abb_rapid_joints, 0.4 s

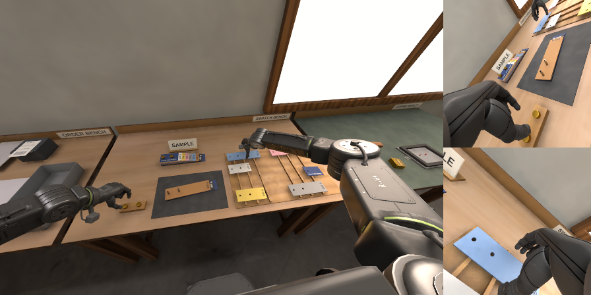R joints 74 39 -98 72 53 -41 56, 650 -234 47, -1 4 -100, 100 -3 -1, 62, tips 12 2 104, 18 76 105, 3 76 105, -11 77 102, -23 77 91. L joints 94 81 -122 119 63 -29 20, 442 298 95, 0 0 -100, -86 50 0, 17, tips 13 -19 104, 13 -60 105, 5 -37 63, -8 -34 56, -18 -33 51. Torso joints 796. Base. Camera 134 -14 624, 70 -12 -71, -17 -98 0
T_ROB_R: MoveAbsJ [73.6,39.4,-98.2,72.2,52.9,-40.6,55.5], vmax, fine, tool0;
T_ROB_R: g_MoveTo 61.5;
T_ROB_R: Set_thumb [12.5,2.2,104.3];
T_ROB_R: Set_index [17.9,76.1,105.3];
T_ROB_R: Set_middle [3.2,76.5,105.1];
T_ROB_R: Set_ring [-11.0,76.8,101.8];
T_ROB_R: Set_little [-22.7,77.2,90.9];
T_ROB_L: MoveAbsJ [94.0,80.6,-122.0,118.7,63.3,-29.2,20.1], vmax, fine, tool0;
T_ROB_L: g_MoveTo 16.5;
T_ROB_L: Set_thumb [12.8,-19.0,104.5];
T_ROB_L: Set_index [12.9,-59.7,105.2];
T_ROB_L: Set_middle [5.4,-36.7,62.8];
T_ROB_L: Set_ring [-8.4,-33.6,55.8];
T_ROB_L: Set_little [-18.0,-32.7,50.6];
Set_torso [795.9];
Set_base [0.0,0.0,0.0];

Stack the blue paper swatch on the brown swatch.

T_ROB_R: MoveAbsJ [74.1,39.1,-100.0,69.5,54.4,-38.2,54.5], vmax, fine, tool0;
T_ROB_R: g_MoveTo 61.6;
T_ROB_R: Set_thumb [12.5,2.7,104.3];
T_ROB_R: Set_index [17.9,76.3,105.3];
T_ROB_R: Set_middle [3.2,75.8,105.1];
T_ROB_R: Set_ring [-10.9,76.1,101.8];
T_ROB_R: Set_little [-22.9,78.6,90.8];
T_ROB_L: MoveAbsJ [93.9,80.5,-122.1,118.6,63.1,-29.0,20.2], vmax, fine, tool0;
T_ROB_L: Set_thumb [13.0,-19.2,104.5];
T_ROB_L: Set_index [12.8,-59.7,105.2];
T_ROB_L: Set_middle [4.5,-36.7,62.4];
T_ROB_L: Set_ring [-8.4,-33.6,56.0];
T_ROB_L: Set_little [-17.7,-32.7,50.7];
Set_torso [796.8];
